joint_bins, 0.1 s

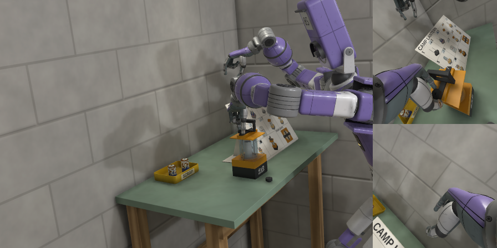R joints 114 79 -36 119 -115 98 -136, 465 -394 381, 32 -11 -94, 89 -30 34, 28, tips 16 17 124, 15 77 126, 6 44 74, -10 40 66. L joints 132 25 -91 100 104 -55 -3, 468 -79 198, 0 0 -100, -20 98 0, 18, tips 16 -24 124, 16 -70 125, 7 -44 72, -10 -40 64. Torso joints 389. Base. Camera 588 1597 643, 5 -97 -23, -99 -3 -11

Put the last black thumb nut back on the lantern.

128 128 128 128 128 128 128 74 128 128 128 128 128 128 128 128 128 128 128 128 130 128 130 127 130 125 128 50 128 128 128 128 128 128 128 128 128 128 128 128 128 128 128 128
